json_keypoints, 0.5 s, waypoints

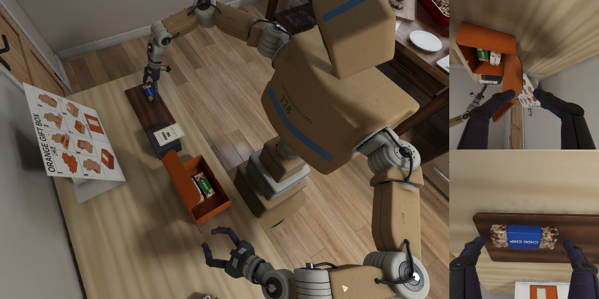R 459 -602 897, 38 -1 -93, 3 100 0, 126, tips 0 -72 146, 0 72 147. L 553 185 1070, 33 -75 -58, 91 41 -1, 28, tips 0 23 146, 0 -22 147. Base. Camera 593 248 1781, -29 -37 -88, -85 52 6
{"right": {"points": [413.6, -600.8, 1008.1, 456.8, -674.9, 896.9, 460.9, -528.9, 897.1], "thumb": [0.0, -72.2, 146.3], "index": [0.0, 72.1, 146.6]}, "left": {"points": [513.8, 274.3, 1138.8, 575.4, 194.5, 1069.4, 531.4, 174.9, 1069.7], "thumb": [0.0, 22.8, 146.4], "index": [0.0, -22.0, 146.9]}, "base": [0.0, 0.0, 0.000]}

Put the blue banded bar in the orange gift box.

{"right": {"points": [413.4, -600.4, 1000.6, 457.0, -667.7, 889.5, 460.8, -535.5, 889.7], "thumb": [0.0, -65.0, 146.4], "index": [0.0, 63.3, 146.9]}, "left": {"points": [514.1, 274.2, 1138.5, 575.7, 194.4, 1069.2, 531.7, 174.8, 1069.5], "thumb": [0.0, 22.8, 146.8], "index": [0.0, -22.1, 146.9]}, "base": [0.2, -0.2, 0.000]}
